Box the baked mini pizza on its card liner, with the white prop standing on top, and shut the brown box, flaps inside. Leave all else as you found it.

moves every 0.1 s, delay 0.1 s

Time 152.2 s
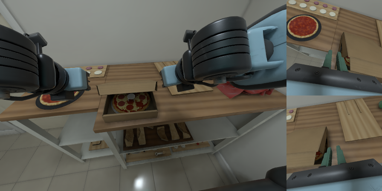C543 R523548328493577563595486527016e601515294 L447547319491577563599500514015e379515263

R481489498498477481500 L511495520491508499500
R475497500503475481500 L509508540493509500500e515505517
R470499501505474481500 L507513558494509500500e520508522
R465499501505475481500 L508516567495509500500e525512526
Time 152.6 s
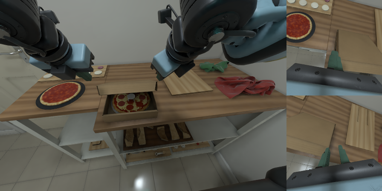C543 R515543326494581558576466555028e594511296 L452545327498585553600500504000e383515267

R461500501505475481500 L509518568496509500500e532514529
R460499502505475481500 L512520562497509500500e535515528
R462499502505475481500 L518521554499509500500e536516525
R465499501504474481500 L523523549501510500500e538516523
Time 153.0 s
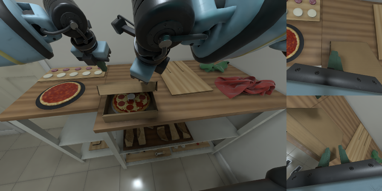C543 R499543327494579562537444574028e577506299 L456552356505589546600500490000e397520279

R470499501504474481500 L527526546501510500500e543515521
R479499501504480486500 L527525542501510500500e546515519
R490500500502491493500 L526524537501510500500
L519516527501507500500
